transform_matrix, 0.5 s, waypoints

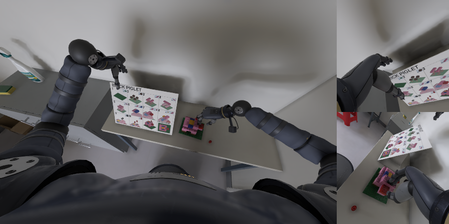R 431 -181 900, 2 1 -100, 24 97 2, 28, tips 15 25 124, 24 68 125, 6 68 125, -10 41 65, -22 40 58. L 535 282 1110, 0 0 -100, -100 0 0, 96, tips 15 12 123, 21 -106 124, 4 -106 125, -13 -107 122, -28 -104 102. Base. Camera 118 6 1507, 52 5 -85, 9 -100 0
right matrix: -0.970 0.242 0.019 0.431 0.242 0.970 0.015 -0.181 -0.015 0.019 -1.000 0.900; gripper: 0.028; thumb: 0.015 0.025 0.124; index: 0.024 0.068 0.125; middle: 0.006 0.068 0.125; ring: -0.010 0.041 0.065; little: -0.022 0.040 0.058
left matrix: 0.000 -1.000 -0.001 0.535 -1.000 0.000 -0.001 0.282 0.001 0.001 -1.000 1.110; gripper: 0.096; thumb: 0.015 0.012 0.123; index: 0.021 -0.106 0.124; middle: 0.004 -0.106 0.125; ring: -0.013 -0.107 0.122; little: -0.028 -0.104 0.102
base: 0.000 0.000 0.000

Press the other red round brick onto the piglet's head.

right matrix: -0.981 0.193 0.003 0.360 0.193 0.981 0.000 -0.250 -0.003 0.001 -1.000 0.814; ring: -0.010 0.040 0.066; little: -0.021 0.040 0.059
left matrix: 0.000 -1.000 0.000 0.535 -1.000 0.000 -0.001 0.282 0.001 0.000 -1.000 1.110
